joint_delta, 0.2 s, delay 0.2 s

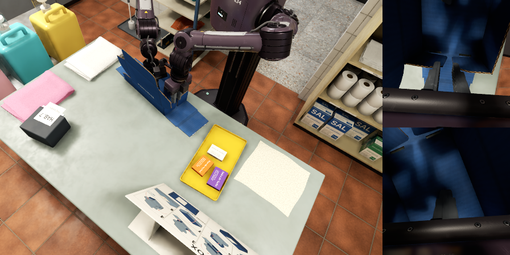R joints 93 25 -104 89 -55 8 78, 527 11 877, 9 38 -92, 98 -20 1, 0. L joints 116 27 -120 99 -69 16 -104, 503 123 936, 8 1 -100, -99 -11 -8, 20. Torso joints 690. Base. Camera 916 622 1749, -39 -36 -85, -78 62 9

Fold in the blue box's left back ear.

R487491491485505498496500 L486500494510520462513502 T498 B500500500
